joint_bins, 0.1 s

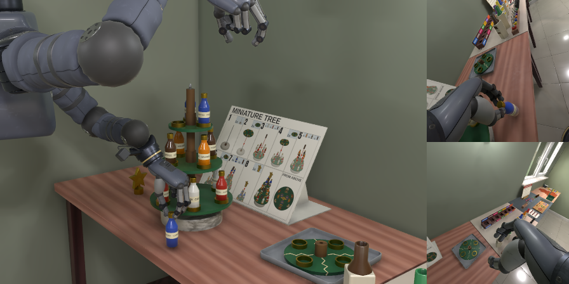R joints 106 73 -64 120 -104 103 -86, 476 -337 1334, 31 29 -90, 69 -72 0, 43, tips 14 18 124, 24 75 125, 6 76 125, -10 40 66, -22 39 60. L joints 40 16 -79 108 17 -71 45, 398 -89 878, 0 0 -100, -75 66 0, 10, tips 15 -32 124, 24 -58 125, 6 -55 125, -10 -40 64, -21 -39 58. Torso joints 788. Base. Camera 34 -1324 1409, 35 90 -26, 93 -36 0

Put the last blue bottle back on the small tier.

128 128 128 128 128 128 128 113 128 128 128 128 128 128 128 128 128 128 128 128 128 128 128 135 130 134 137 139 120 123 0 128 128 128 128 128 128 128 128 128 128 128 126 128 127 127 128 128 128 128
